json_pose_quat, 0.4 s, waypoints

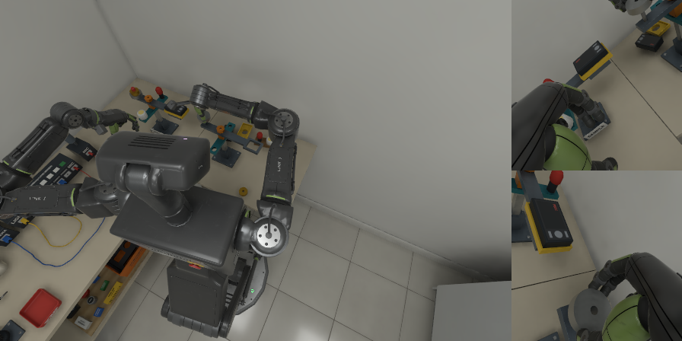R 490 178 272, 0 1 -100, 85 53 1, 45, tips 15 16 124, 24 76 125, 6 76 125, -10 43 56, -22 41 51. L 308 409 296, 0 -1 -100, -97 26 -1, 45, tips 15 -16 124, 24 -77 125, 6 -77 125, -10 -40 66, -22 -39 59. Base. Camera -96 -225 1017, 46 14 -88, 27 -96 -1
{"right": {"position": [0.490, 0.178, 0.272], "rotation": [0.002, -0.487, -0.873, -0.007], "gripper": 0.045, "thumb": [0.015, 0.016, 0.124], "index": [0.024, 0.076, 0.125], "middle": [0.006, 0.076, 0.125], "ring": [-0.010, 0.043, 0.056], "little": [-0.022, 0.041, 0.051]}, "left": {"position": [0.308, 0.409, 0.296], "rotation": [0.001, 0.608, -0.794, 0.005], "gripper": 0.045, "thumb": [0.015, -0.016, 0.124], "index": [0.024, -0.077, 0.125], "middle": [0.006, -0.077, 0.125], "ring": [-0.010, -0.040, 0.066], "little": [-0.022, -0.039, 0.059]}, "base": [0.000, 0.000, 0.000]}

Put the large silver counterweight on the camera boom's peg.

{"right": {"position": [0.491, 0.178, 0.266], "gripper": 0.030, "thumb": [0.018, 0.052, 0.114], "index": [0.022, 0.060, 0.122], "middle": [0.005, 0.059, 0.120], "little": [-0.021, 0.041, 0.052]}, "left": {"rotation": [0.001, 0.608, -0.794, 0.006], "gripper": 0.046, "thumb": [0.015, -0.017, 0.124], "index": [0.023, -0.077, 0.125], "little": [-0.021, -0.039, 0.059]}}
